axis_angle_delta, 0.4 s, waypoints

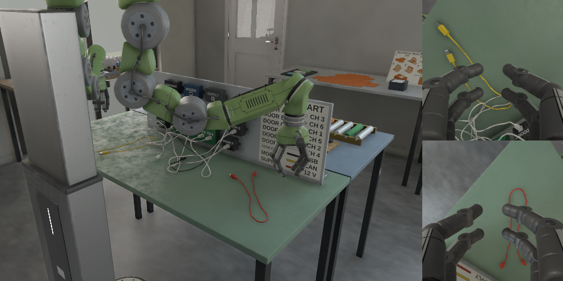R 353 -505 185, 0 0 -100, -72 70 0, 24, tips 19 -20 147, 18 20 147, -18 20 147, -18 -20 147. L 348 501 187, 1 0 -100, 72 69 0, 24, tips 19 20 147, 18 -20 147, -18 -20 147, -18 21 147. Base. Camera -525 -946 665, 70 61 -37, 65 -76 0

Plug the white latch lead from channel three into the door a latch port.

right position: 0.0 0.1 0.0; gripper: 2.4; thumb: 0.0 0.1 0.0; index: 0.0 0.1 0.0; middle: 0.0 0.0 0.0; ring: 0.0 0.0 0.0
left position: 0.0 0.1 0.0; rotation: -0.99 0.13 -0.06 0.1; gripper: 2.4; thumb: 0.0 0.1 0.0; index: 0.0 0.0 0.0; middle: 0.0 0.0 0.1; ring: 0.0 0.0 0.0
base: -0.9 -6.5 -0.1
